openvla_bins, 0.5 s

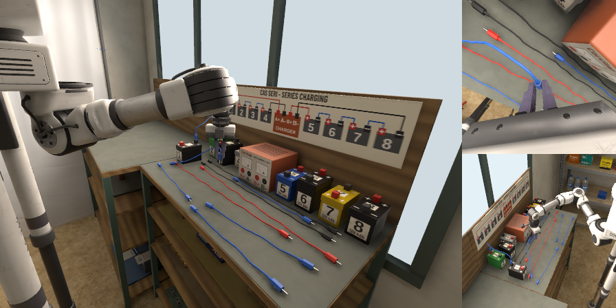R -44 4 856, -4 96 29, 100 6 -5, 13. Base. Camera 410, 4 -94 -33

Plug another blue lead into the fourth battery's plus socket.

148 101 153 177 181 136 0 128 128 128
